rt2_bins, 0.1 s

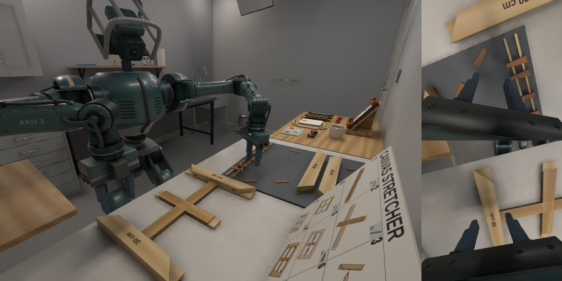R 425 -237 121, 0 1 -100, -15 99 1, 54. L 489 246 83, -1 -1 -100, -90 43 1, 49. Base. Camera 859 -361 422, -66 67 -35, 71 70 0

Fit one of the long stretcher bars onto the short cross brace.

0 128 128 128 128 128 128 131 128 128 128 128 128 128 140 128 132 124
